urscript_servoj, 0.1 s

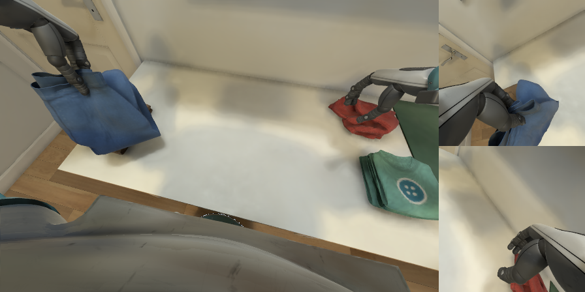R joints 109 73 -88 124 73 -66 40, 509 -280 162, 0 0 -100, 97 26 0, 42, tips 15 19 124, 21 75 126, 4 75 125. L joints 131 80 -84 130 101 -107 72, 368 332 249, -35 -13 -93, -86 -34 37, 7, tips 19 -28 126, 21 -51 126, 3 -49 126. Torso joints 198. Base. Head 12 62. Camera 179 14 452, 46 10 -88, 21 -98 0
servoj([1.9086, 1.2724, -1.5422, 2.1643, 1.2688, -1.1473, 0.7039]) # right
rq_move(144) # right
set_thumb([0.015, 0.019, 0.124]) # right
set_index([0.021, 0.075, 0.126]) # right
set_middle([0.004, 0.075, 0.125]) # right
servoj([2.2850, 1.3900, -1.4742, 2.2667, 1.7566, -1.8696, 1.2507]) # left
rq_move(236) # left
set_thumb([0.019, -0.028, 0.126]) # left
set_index([0.021, -0.051, 0.126]) # left
set_middle([0.003, -0.049, 0.126]) # left
set_torso([0.198])
set_base([0.000, 0.000, 0.0000])
set_head([0.2102, 1.0824])

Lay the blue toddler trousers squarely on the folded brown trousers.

set_index([0.021, 0.076, 0.125]) # right
set_middle([0.004, 0.076, 0.125]) # right
servoj([2.2831, 1.4412, -1.4580, 2.2434, 1.7557, -1.8721, 1.1025]) # left
rq_move(254) # left
set_thumb([0.020, -0.069, 0.108]) # left
set_index([0.018, -0.026, 0.113]) # left
set_middle([0.005, -0.036, 0.119]) # left
